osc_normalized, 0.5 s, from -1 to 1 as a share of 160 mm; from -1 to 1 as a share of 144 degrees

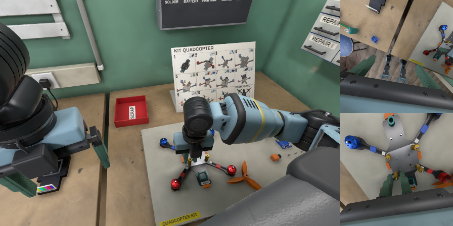R 402 -222 879, 0 0 -100, -30 -96 0, 21. L 360 68 1097, 0 0 -100, 0 -100 0, 110. Base. Head -25 43. Camera 163 -35 1369, 66 -31 -68, -42 -91 0

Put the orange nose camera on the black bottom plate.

[-0.025, -0.067, 0.150, -0.001, 0.001, 0.032, 0.62, 0.000, 0.000, 0.000, 0.000, 0.000, 0.000, -1.00, 0.000, 0.000, 0.000, 0.000, 0.000]
